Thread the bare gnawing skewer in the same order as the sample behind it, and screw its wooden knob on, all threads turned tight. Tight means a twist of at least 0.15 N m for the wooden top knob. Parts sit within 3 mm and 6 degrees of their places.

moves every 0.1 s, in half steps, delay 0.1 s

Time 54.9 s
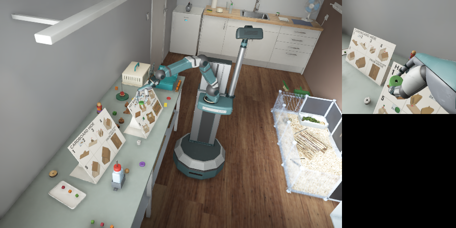C537 R460751620494586449401500513020t515522624i515570626m507545563e571698686

R467468602500518500500
R466474604500518500500
R463482604502518501500
R463488604502518501500
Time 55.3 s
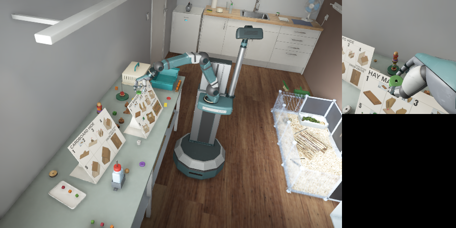C537 R453746642486586450403500526020t514522624i516570625m507545563e572696693

R462494606500520500500
R459498606500520500500
R457504605500518500500
R459510606502518501500
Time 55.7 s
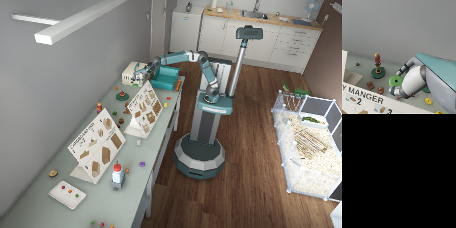C537 R444745664479586452408500540020t514522624i516570625m507545563e569696698

R459516606500518500500
R459518604500518500500
R457520602500516500500
R457522602502516501500
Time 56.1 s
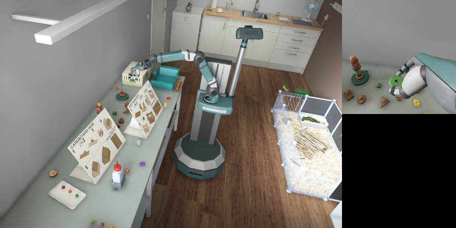C537 R435749686473586456414500552020t514522624i516570625m507545563e563699702

R458526601500516500500
R458528601500516500500
R457532600500516500500
R457534600502516501500
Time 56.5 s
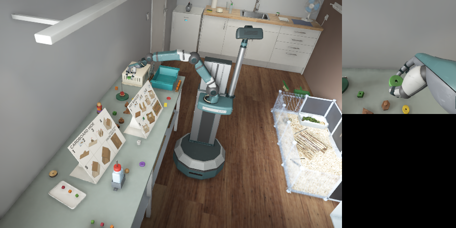C537 R425755708469586459421501562020t514522624i516570625m507545563e554705708

R458534598502514501500
R459536596502514501500
R461538593499514502500
R464538583499512502500t502514497i501486497
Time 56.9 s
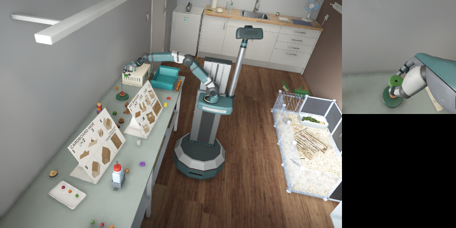C537 R416763728465586463428500569020t514522624i516570625m507545563e545715715

R475534561502508501500
R484526538502504501500
R493512520
hold
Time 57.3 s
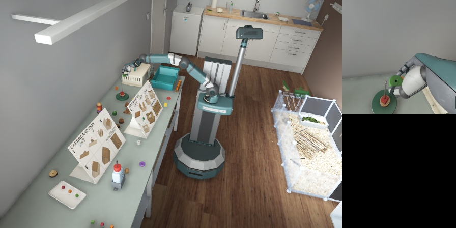C537 R412769738463586464431500572020t515522624i515570625m507545563e540722719

hold
hold
hold
R492502491
R483504483500498500500
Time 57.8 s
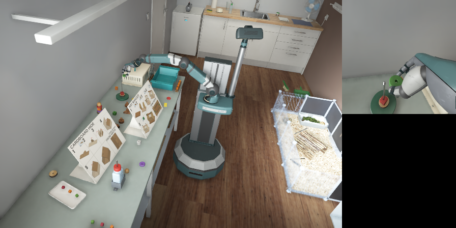C537 R412769738463586465431500572020t515522624i515570625m507545563e540722719

R477506478500496500500
R475506477500496500500
R480510480
R486514485500498500500
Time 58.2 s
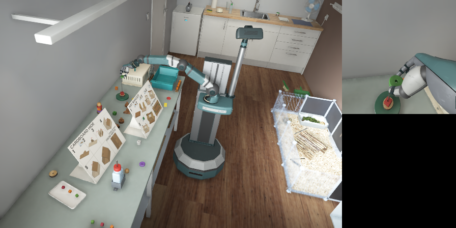C537 R407770733464586463429500570020t515522624i515570625m507545563e535729718

R493514492
R498512499
R500514500
R500516500
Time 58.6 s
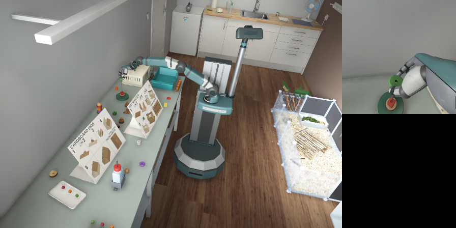C537 R405773732464586463428500570020t515522624i515570625m507545563e534730718

R500520500
R502528501
R502540501
R500554500
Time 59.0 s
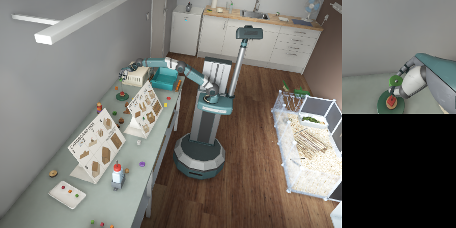C537 R405779732464586463428500570020t515522624i515570625m507545563e534730718

R498568499
R500580500
R500582500
R500574500
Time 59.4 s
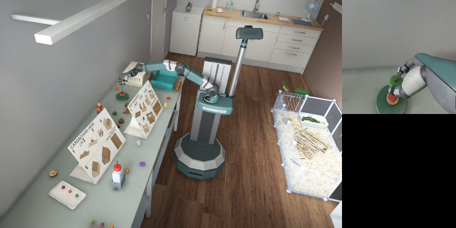C537 R405794732464586463428500570020t515522624i515570625m507545563e532734718

R502558501
R502538501
R502524501
R500516500t500511498i501490498
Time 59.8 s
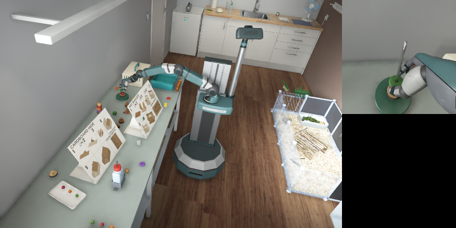C537 R405806732464586463428500570020t515522624i515570625m507545563e531738718

Rt500504499i500496499
Rt500499500i500501500
Rt500497500i500503500
Rt500495500i500505500
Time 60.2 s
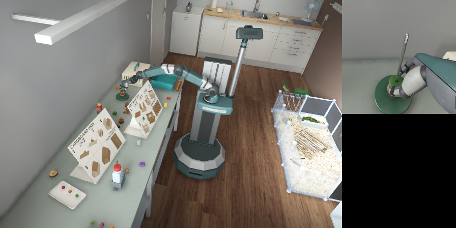C537 R405807732464586463428500570022t515521624i515572625m507545563e530738718

Rt500493500i500508500m500499505
Rt500495500i500505500m500498507
Rm500498507
Rm500500506
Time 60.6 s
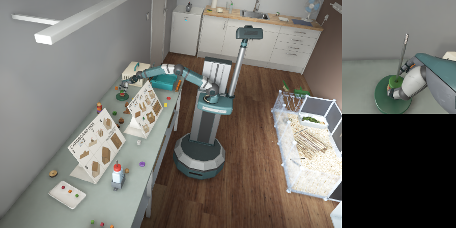C537 R405807732464586463428500570031t515515624i515579625m507543568e530738719

hold
Rm500501503
hold
hold
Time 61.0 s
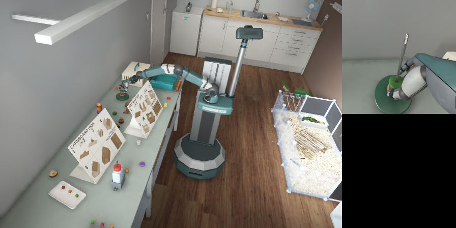C537 R405807732464586463428500570032t515514624i515579625m507543574e530738719

R507488508
R515474516500502500500
R529456529500506500500
R544444538500508500500t500502500i500499500
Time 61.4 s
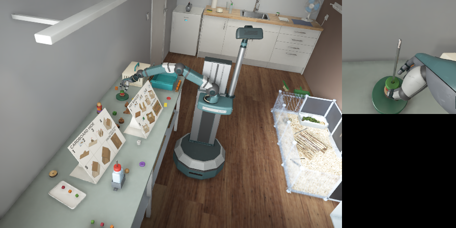C537 R409802735463586464430500571032t515514624i515579625m507544574e533732720

R563442536500506500500t501506500i501495500m500500499
R579448528501506498500t500501500i500499500m499500500
R592462513
R600472502502500497500i500502500m500500501
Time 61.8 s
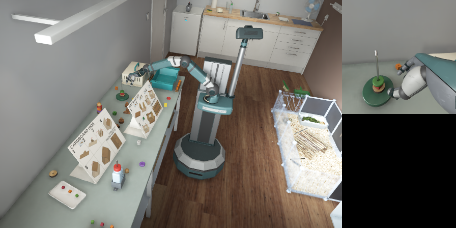C537 R425791741461586466433499574028t515517624i515577625m506544574e546714720

R602478496504498495500
R602480493505498494500
R602482490506496492500
R602482490504496491500
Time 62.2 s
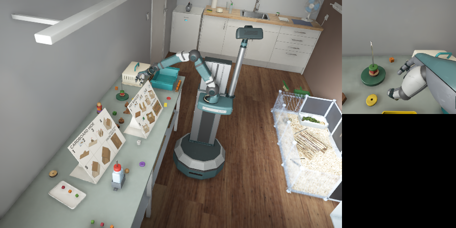C537 R448786740465588468432499573030t515516624i515578625m506544574e563700717

R602482490506496492500
R602482490506496492500
R602482490506496492500
R602482490506496492500
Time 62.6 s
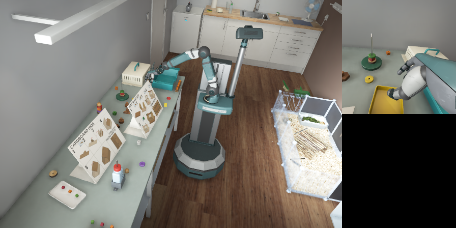C537 R470783738469591471430499571030t515516624i515578625m506544574e581691713

R603480491506496492500
R600480492505498494500
R596482491502500494500
R588486492502502494500
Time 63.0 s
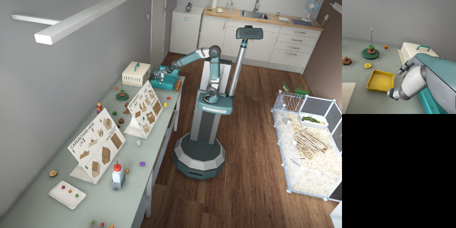C537 R492778736473593474429499571030t515516624i515578625m506544574e601687707

R566488494
R544492498501502498500
R520496500
hold
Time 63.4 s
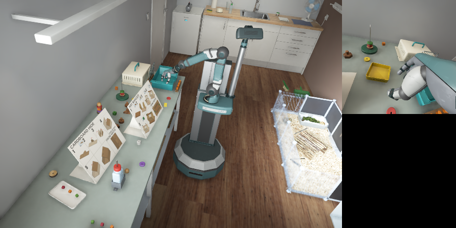C537 R503777735474593475430499572030t515516624i515578625m506544574e612687703

hold
hold
hold
B504500500
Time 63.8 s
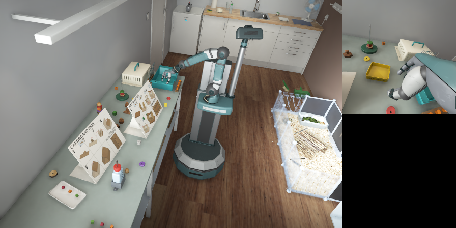C537 R503777735474593475430500571030t515516624i515578625m506544574e612687703

B510500500
R500500497 B517500500
B524500500
B530500500
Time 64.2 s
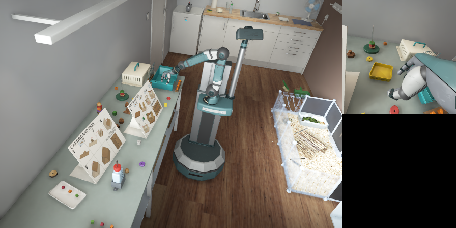C537 R501777729474593475430500571030t515516624i515578625m506544574e610687697

B537500500
B543500500
B548500500
B553500500
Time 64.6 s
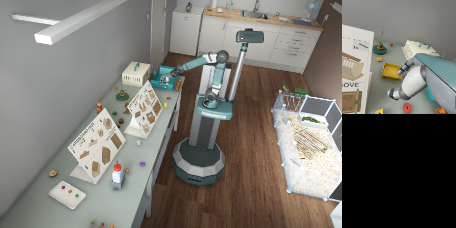C537 R497777711474593475430500571030t515516624i515578625m506544574e607687679

B558500500
B562500500
B565500500
B567500500
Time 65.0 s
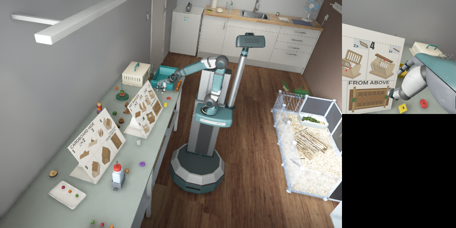C537 R492777685474593475430500571030t515516624i515578625m506544574e601687653

B570500500
B571500500
B572500500
B571500500
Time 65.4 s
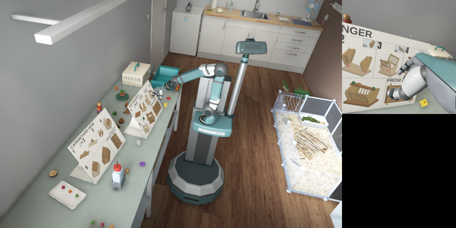C537 R485777654474593475430500571030t515516624i515578625m506544574e595687622

B571500500
B570500500
B568500500
B564500500
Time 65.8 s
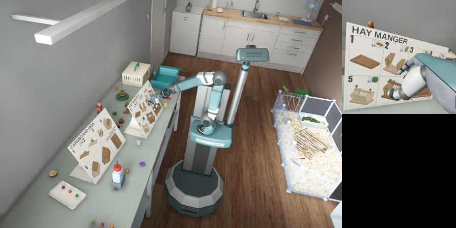C537 R479777624474593475430500571030t515516624i515578625m506544574e588687592

B561500500
B558500500
B553500500
B547500500
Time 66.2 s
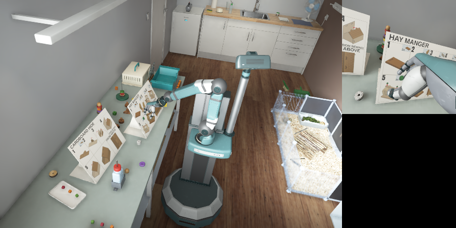C537 R474777599474593475430500571030t515516624i515578625m506544574e583687567

B541500500
B536500500
B530500500
B523500500
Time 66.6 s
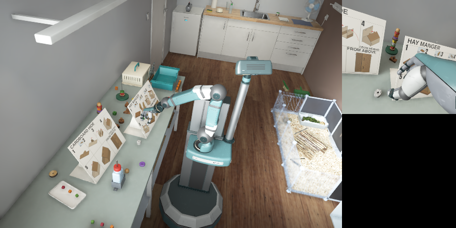C537 R470777583474593475430499571030t515516624i515578625m506544574e579687551

B516500500
B509500500
hold
hold
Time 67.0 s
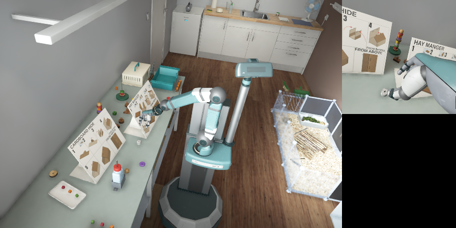C537 R469777579474593475430500571030t515516624i515578625m506544574e578687547

R500512500
R500526497
R498546496
R496566495500498500500
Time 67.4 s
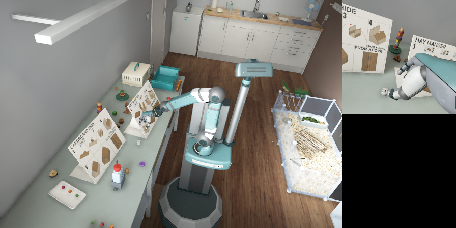C537 R469782578474593475430500571030t515516624i515578625m506544574e575687548

R495580496
R495586496
R496582495500498500500
R498572496
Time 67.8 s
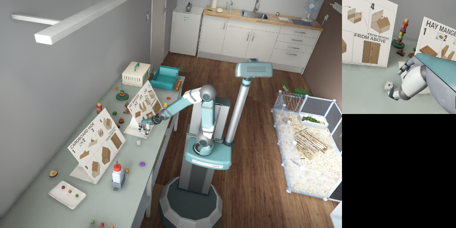C537 R468800577475593475429500570030t515516624i515578625m506544574e561688553

R500554497
R501536498
R502518501
hold
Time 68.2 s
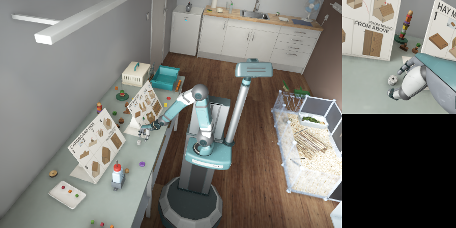C537 R468809577475593475429500570030t515516624i515578625m506544574e553690556

hold
R500498500
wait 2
R489506505
R480514510
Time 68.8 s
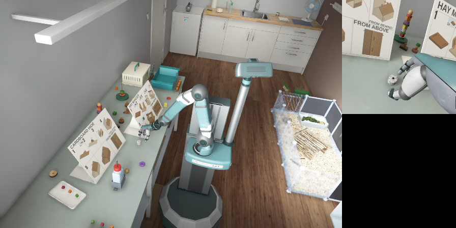C537 R468809577475593475429500570030t515516624i515578625m506544574e552690556

R472526514500502500500
R471534516
R479538512
R488538506
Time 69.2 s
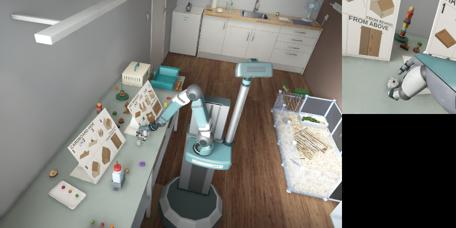C537 R462815580475593475429500571030t515516624i515578625m506544574e542694560

R496532502
R499526502
R502514501
hold
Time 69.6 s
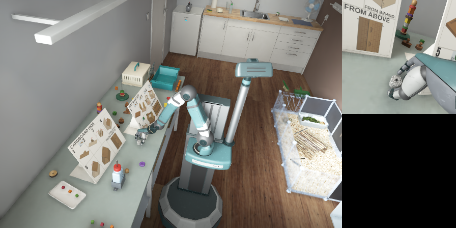C537 R461822581475593475429500571030t515516624i515578625m506544574e537697562

R500500500
Rt500506500i500494500
Rt500512500i500488500
Rt500512500i500488500
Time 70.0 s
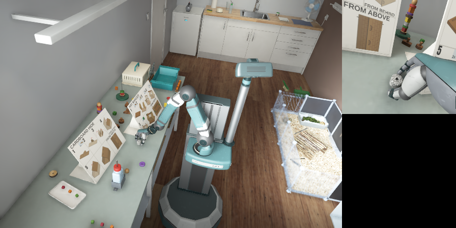C537 R461822581474593475429500571025t515518624i515574625m506544574e537697562

Rt500511500i500489500
Rt500499500i500498500
Rt500504498i501494498m500500499
Rt501510497i502489496m500500497
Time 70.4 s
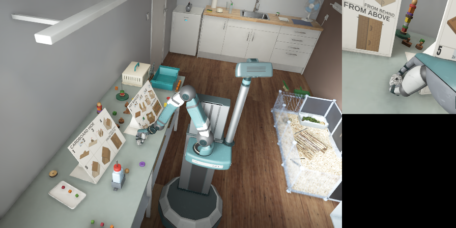C537 R461822581474593475429500571016t515524625i515567626m506544574e537697562

Rt501514496i502488496
Rt501513497m500500497
Rt501514497i502488497m500500497
Rt501513497m500500497
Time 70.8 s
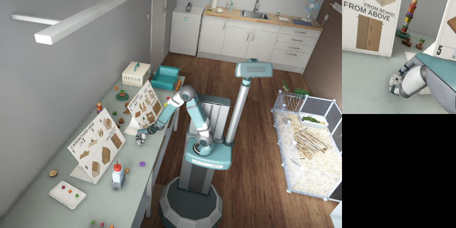C537 R461822581474593475429500571014t515525624i516566625m507544570e537697562

Ri501488497m500500497
hold
R500496500m500500497
R500484500
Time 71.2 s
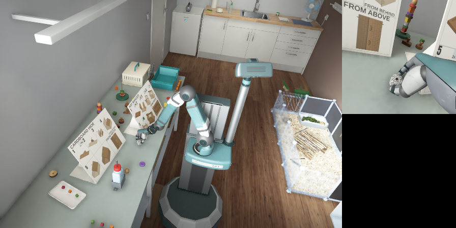C537 R461821581474593475429500571014t515526624i515566625m507544567e537696562

R500468497i502487497m500500497
R489450485500496500500
R474436471500492500500
R460430453500486500500m500501498
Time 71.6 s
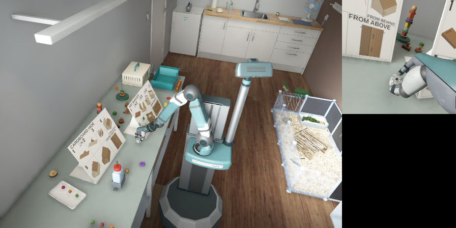C537 R459811578475593474427500569014t515526624i515566625m507544564e545693558

R448432439500482500500
R441436432500482500500
R439440428498482499500
R438440425500482500500
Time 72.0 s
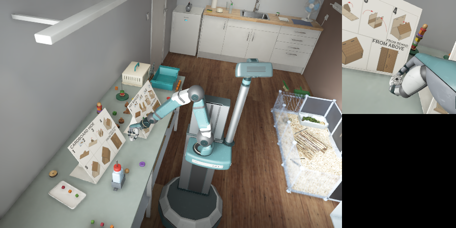C537 R447797564479593471419500558015t515526624i515566625m507545563e548691553

R440440426499482502500
R438440425499484502500
R440442426500484500500
R440442426500486500500
